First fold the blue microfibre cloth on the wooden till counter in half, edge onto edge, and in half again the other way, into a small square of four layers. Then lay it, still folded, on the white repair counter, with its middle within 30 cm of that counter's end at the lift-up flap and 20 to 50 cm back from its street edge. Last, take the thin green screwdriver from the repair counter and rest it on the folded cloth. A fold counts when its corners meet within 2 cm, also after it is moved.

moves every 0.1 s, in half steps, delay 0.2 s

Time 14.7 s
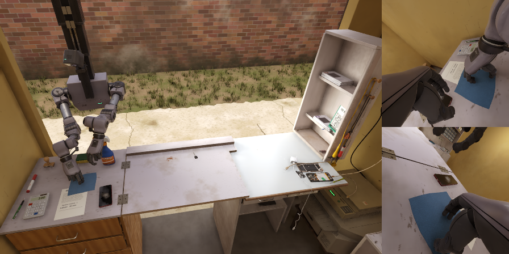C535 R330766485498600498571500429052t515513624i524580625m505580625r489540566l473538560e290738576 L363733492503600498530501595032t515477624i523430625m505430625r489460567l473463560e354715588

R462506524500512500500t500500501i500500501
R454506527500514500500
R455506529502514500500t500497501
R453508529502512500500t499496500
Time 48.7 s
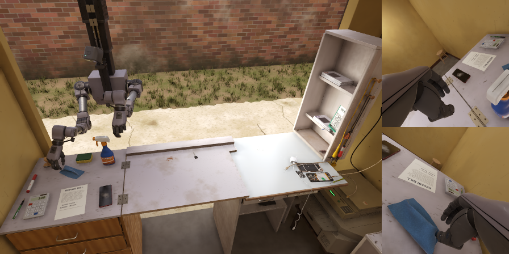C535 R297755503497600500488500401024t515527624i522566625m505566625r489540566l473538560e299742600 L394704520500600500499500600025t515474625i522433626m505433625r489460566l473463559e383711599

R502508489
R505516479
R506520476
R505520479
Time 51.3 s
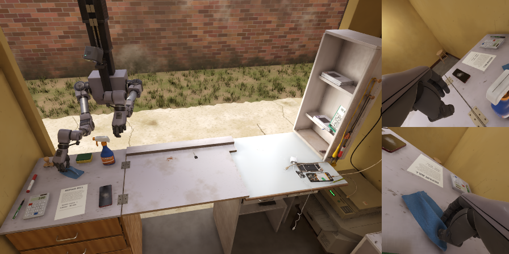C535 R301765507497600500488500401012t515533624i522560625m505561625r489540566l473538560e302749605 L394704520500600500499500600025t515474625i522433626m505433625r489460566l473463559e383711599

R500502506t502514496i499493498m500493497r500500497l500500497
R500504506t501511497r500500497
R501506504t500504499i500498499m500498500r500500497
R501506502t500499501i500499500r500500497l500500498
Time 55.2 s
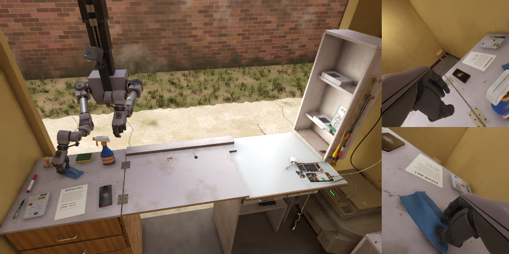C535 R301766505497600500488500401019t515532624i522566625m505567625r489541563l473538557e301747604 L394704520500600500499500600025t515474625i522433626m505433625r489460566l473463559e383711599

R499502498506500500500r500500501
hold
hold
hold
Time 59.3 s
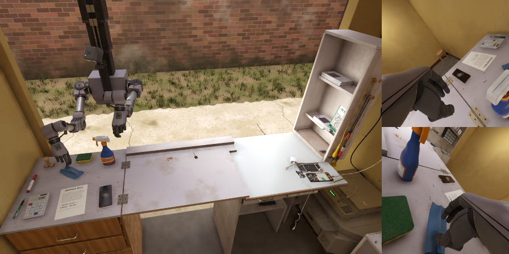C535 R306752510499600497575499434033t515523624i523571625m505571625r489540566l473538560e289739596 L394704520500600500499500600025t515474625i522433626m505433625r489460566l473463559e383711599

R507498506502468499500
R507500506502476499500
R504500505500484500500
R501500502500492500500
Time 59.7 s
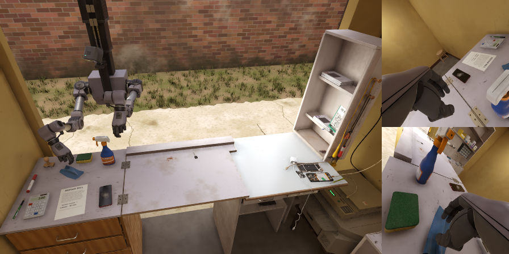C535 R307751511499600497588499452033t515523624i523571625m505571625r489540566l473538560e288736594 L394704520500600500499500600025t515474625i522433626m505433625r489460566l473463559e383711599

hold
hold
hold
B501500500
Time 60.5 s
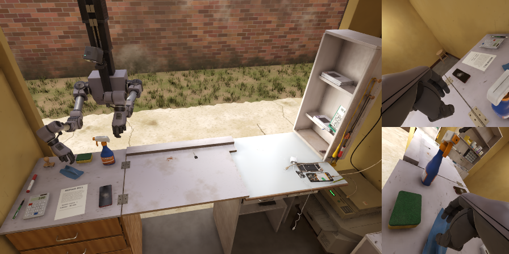C535 R308752510499600497591500459033t515523624i523571625m505571625r489540566l473538560e287734593 L394704518500600500499500600025t515474625i522433626m505433625r489460566l473463559e383711598

hold
hold
hold
hold
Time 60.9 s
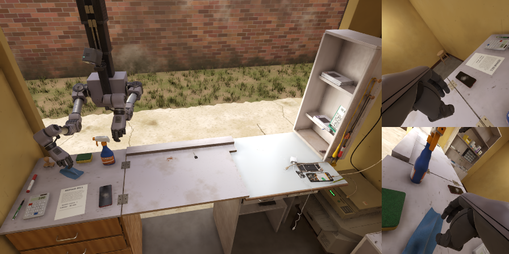C535 R310751500499600497591499459033t515523624i523571625m505571625r489540566l473538560e289734583 L396703509500600500499500600025t515474625i522433626m505433625r489460566l473463559e385711589

hold
hold
hold
R498524501
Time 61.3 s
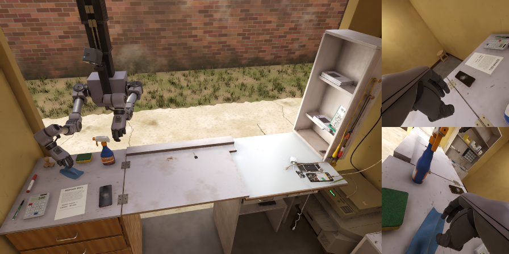C535 R310751502499600497591499459033t515523624i523571625m505571625r489540566l473538560e289734584 L396704510500600500499500600025t515474625i522433626m505433625r489460566l473463559e385711590

R499546498500502500500
R498556501
R499550503500502500500
R498538501
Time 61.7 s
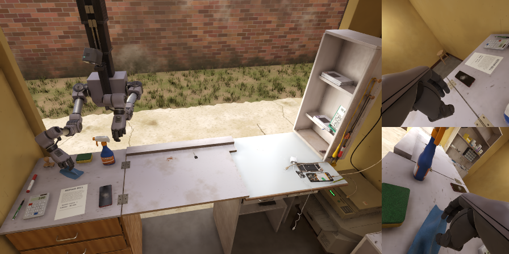C535 R309757502499600497591500458033t515523624i523571625m505571625r489540566l473538560e289736585 L396704510500600500499500600025t515474625i522433626m505433625r489460566l473463559e385711590

R499526498
R499522498
R500520500
R501514502
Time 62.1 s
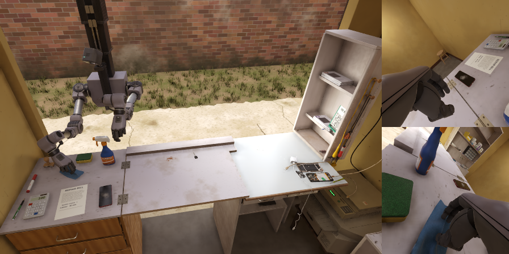C535 R309765502499600497591500458033t515523624i523571625m505571625r489540566l473538560e289741587 L396704510500600500499500600025t515474625i522433626m505433625r489460566l473463559e385711590

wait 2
Rt500503500i500497500m500497500
Rt500505500i500495500m500495500
R501508502
Rt500505500i500495500m500495500
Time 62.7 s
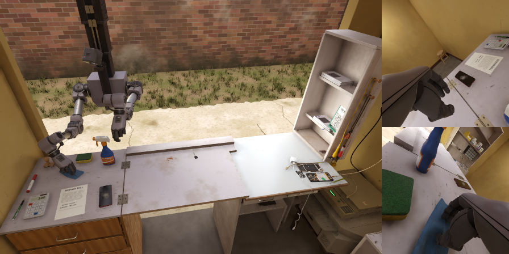C535 R309766502499600497590500457032t515523624i523570625m505570625r489540566l473538560e289741587 L396704510500600500499500600025t515474625i522433626m505433625r489460566l473463559e385711590

Rt500505500i500495500m500495500
R501508502t500505500i500495500m500495500
Rt500505500i499495500m500495500
Rt500505500i499494500m500495500
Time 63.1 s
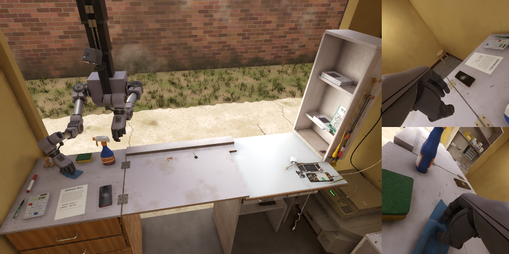C535 R309766501499600497590500457022t515527625i522564625m505564625r489540566l473538560e289741587 L396704510500600500499500600025t515474625i522433626m505433625r489460566l473463559e385711590

Rt500506500i499494500m500495500
Rt500506500i499494500m500495500
Rt500506500i499494500m500495500
Rt500507499i499493499m500495500
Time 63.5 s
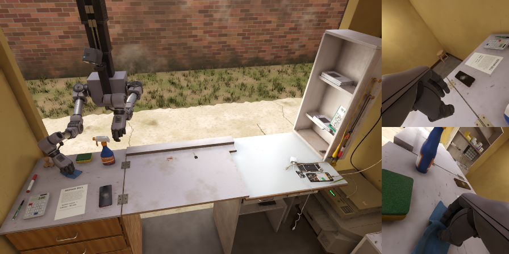C535 R309766501499600497590500457010t515532625i521557626m505557625r489540566l473538560e289741587 L396704510500600500499500600025t515474625i522433626m505433625r489460566l473463559e385711590

Rt501507499i499493499m500495500
Rt501508500i499494499m500495500
Rt501503499i500497499m500499499
Rt501511497i499494498m500495498r500500499l500500499
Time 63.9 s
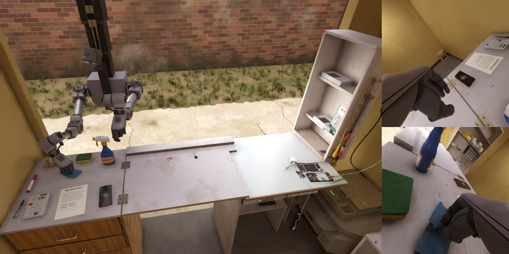C535 R309766501499600497590500457000t514536625i521551626m505551626r489540566l473538560e289741587 L396704510500600500499500600025t515474625i522433626m505433625r489460566l473463559e385711590

Rt502519493i499490496m500492496r500500497l500500497
Rt503523492i499489496m500490496
Rr500500497
Rm500491495r500500497l500500498
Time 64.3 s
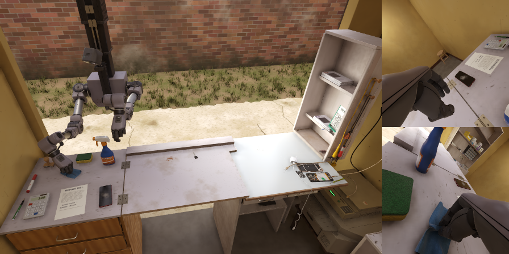C535 R309766501499600497590500457000t514536625i521550625m505549625r489540565l473538558e289741587 L396704510500600500499500600025t515474625i522433626m505433625r489460566l473463559e385711590

Rl500500498
Rr500500497l500500498
Rl500500498
Rr500501497l500501498
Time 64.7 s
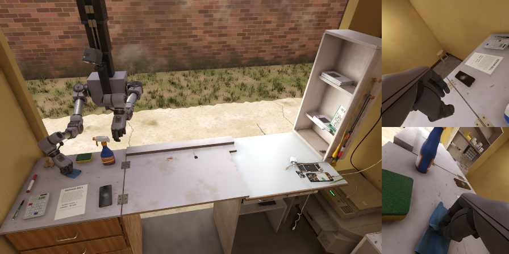C535 R309766501499600497590500457000t514536625i521549625m505549625r489540561l473538555e289741587 L396704510500600500499500600025t515474625i522433626m505433625r489460566l473463559e385711590

Rl500501498
Rr500501498l500501498
Rr500501498l500501498
hold
Rr500501499l500501499
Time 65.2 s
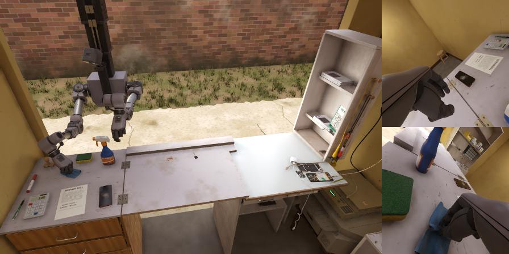C535 R309766501499600497590500457000t514536625i521549625m505549625r488541557l472539552e289741587 L396704510500600500499500600025t515474625i522433626m505433625r489460566l473463559e385711590

hold
Rr500501500
hold
R499504503
R499494503
R501484502
R500476500
R500474500
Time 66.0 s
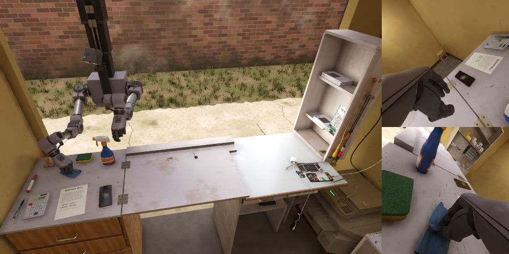C535 R309765502499600497591500457000t514536625i521549625m505548625r488543556l472540551e289741587 L396704510500600500499500600025t515474625i522433626m505433625r489460566l473463559e385711590

R500474500
R500480500
hold
hold
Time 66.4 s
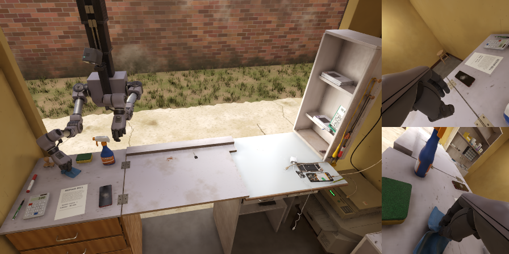C535 R309760502499600497590500457000t514536625i521549625m505548625r488543556l472540551e289739586 L396704510500600500499500600025t515474625i522433626m505433625r489460566l473463559e385711590

hold
hold
R500488500
R500474500
R500466500
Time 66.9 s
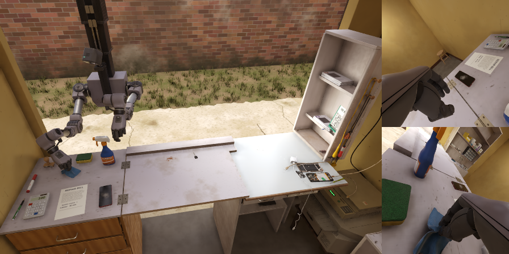C535 R309759502499600497591500457000t514536625i521549625m505548625r488543556l472540551e289738586 L396704510500600500499500600025t515474625i522433626m505433625r489460566l473463559e385711590

R500466500
R500466500
R500470500
R500482500
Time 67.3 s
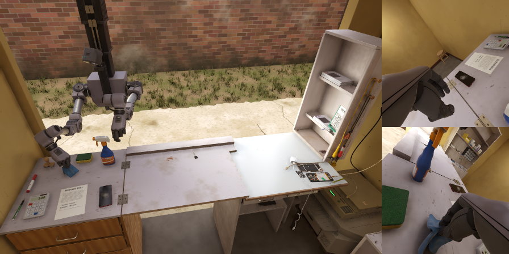C535 R309752502499600497590499457000t514536625i521549625m505548625r488543556l472540551e289735584 L396704510500600500499500600025t515474625i522433626m505433625r489460566l473463559e385711590

hold
hold
hold
hold
hold
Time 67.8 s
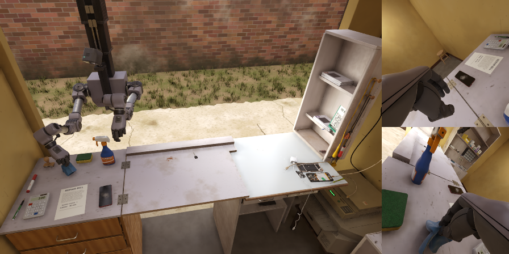C535 R309749502499600497591500457000t514536625i521549625m505548625r488543556l472540551e289734583 L396704510500600500499500600025t515474625i522433626m505433625r489460566l473463559e385711590

R494500502503502507500
R487500505508502514500
R478498510512500521500
R471498513514500525500
R467498515515500528500
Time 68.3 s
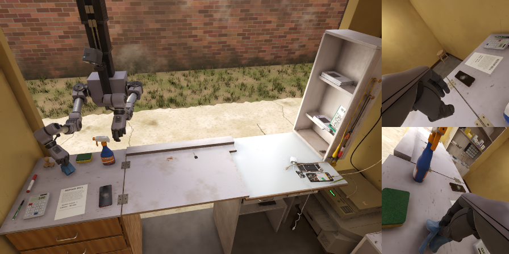C535 R307750503493600501590507457000t514536625i521549625m505548625r488543556l472540551e290732583 L396704510500600500499500600025t515474625i522433626m505433625r489460566l473463559e385711590

R468500517518500530500
R470498516518500531500
R473500513515500528500
R485506506510500520500
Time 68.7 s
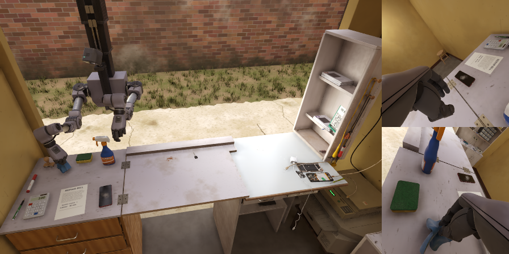C535 R300749506473596512586529459000t514536625i521549625m505548625r488543556l472540551e292726581 L396704510500600500499500600025t515474625i522433626m505433625r489460566l473463559e385711590

R500512500507500512500
R515516494
R522516490
R524518489
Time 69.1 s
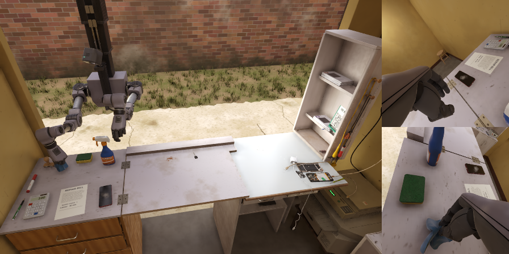C535 R297750507461590519581543461000t514536625i521549625m505548625r488543556l472540551e295721580 L396704510500600500499500600025t515474625i522433626m505433625r489460566l473463559e385711590

R525516488497500497500
R525516488
R524516489499500496500
R514508492
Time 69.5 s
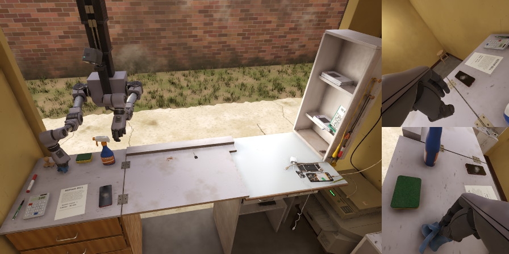C535 R302754505462591518582542461000t514536625i521549625m505548625r488543556l472540551e297718580 L396704510500600500499500600025t515474625i522433626m505433625r489460566l473463559e385711590

hold
hold
hold
hold
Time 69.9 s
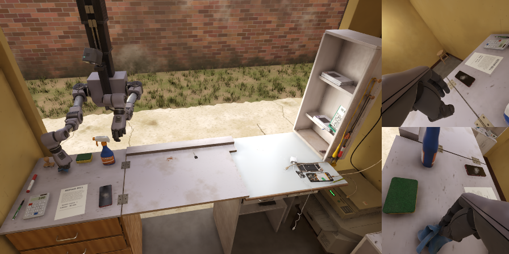C535 R305755504463591518582541461000t514536625i521549625m505548625r488543556l472540551e298715580 L396704510500600500499500600025t515474625i522433626m505433625r489460566l473463559e385711590

R493506503499500498500
R487510505
R491512505499500496500
R500510500496500495500
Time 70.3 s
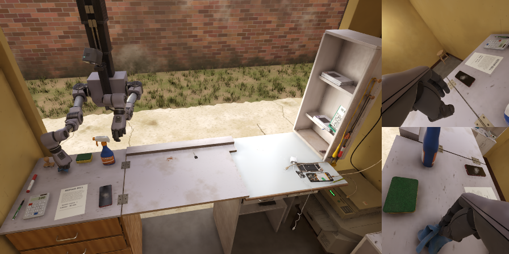C535 R303757504464591518583540461000t514536625i521549625m505548625r488543556l472540551e297718580 L396704510500600500499500600025t515474625i522433626m505433625r489460566l473463559e385711590

R509506496495500493500
R514504492497500493500
R520502490497500493500
R518502491497500493500
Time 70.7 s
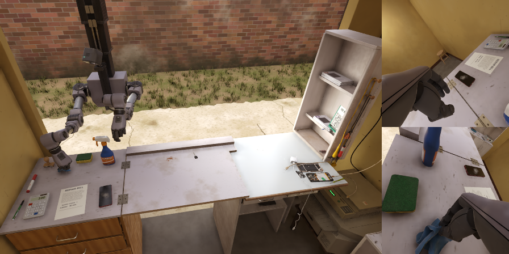C535 R305758504468593515584536460000t514536625i521549625m505548625r488543556l472540551e297721581 L396704510500600500499500600025t515474625i522433626m505433625r489460566l473463559e385711590

R513502495
hold
hold
hold
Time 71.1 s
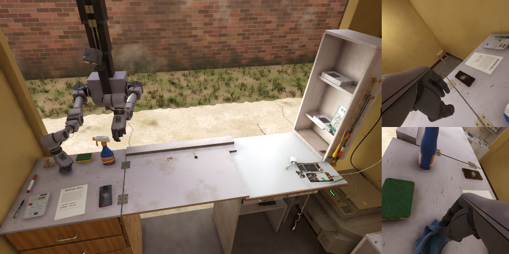C535 R308759502471595514585533460000t514536625i521549625m505548625r488543556l472540551e297720581 L396704510500600500499500600025t515474625i522433626m505433625r489460566l473463559e385711590

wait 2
R502486499
R504470499
R505458496
R503458497501500502500
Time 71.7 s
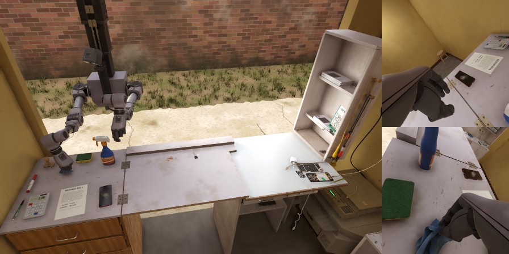C535 R308758502471595514585533460000t514536625i521549625m505548625r488543556l472540551e297719580 L396704510500600500499500600025t515474625i522433626m505433625r489460566l473463559e385711590

R500458500501500504500
R499464503502500506500
R498476501
R500490500
